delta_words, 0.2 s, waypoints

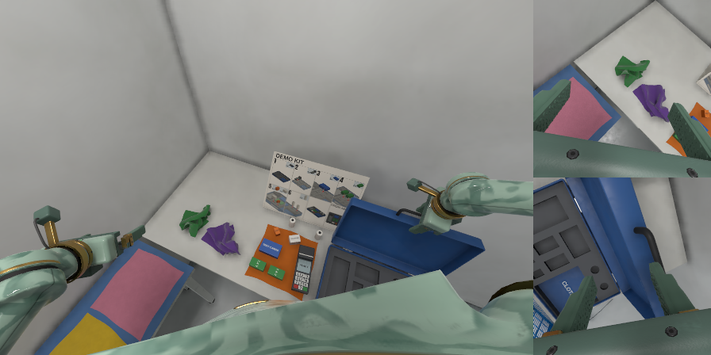R 451 567 288, 10 97 21, 53 -23 82, 60. L -360 471 200, -14 74 65, 98 1 19, 110. Base. Head -12 52. Camera 939, 0 78 62, 100 0 0

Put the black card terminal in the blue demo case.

R left 30 down 10 near 20 tipnear 1 cw 8 tipleft 3 open 5 L right 0 tipaway 0 B500500499 E502500
